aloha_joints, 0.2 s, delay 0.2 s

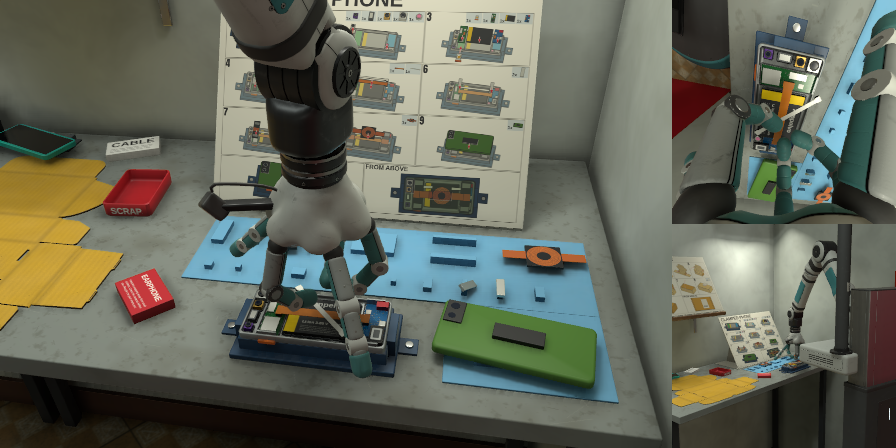R joints 6 29 118 0 33 22, 515 -47 53, 0 0 -100, 88 -48 0, 17, tips 0 -16 132, 113 -37 129, 9 13 132, -10 14 132, -112 -37 129. Torso joints 689. Base. Camera 81 -281 485, 74 37 -57, 42 -91 -4
[0.105, 0.501, 2.067, 0.004, 0.572, 0.392, 0.11, 0.000, -0.016, 0.132, 0.113, -0.037, 0.129, 0.009, 0.013, 0.132, -0.010, 0.014, 0.132, -0.112, -0.037, 0.129, 0.689, 0.000, 0.000, 0.000]

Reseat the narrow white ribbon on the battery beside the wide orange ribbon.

[0.100, 0.519, 2.062, 0.003, 0.560, 0.430, 0.11, 0.000, -0.016, 0.132, 0.112, -0.037, 0.129, 0.009, 0.013, 0.132, -0.010, 0.014, 0.132, -0.112, -0.036, 0.129, 0.689, 0.000, 0.000, 0.000]
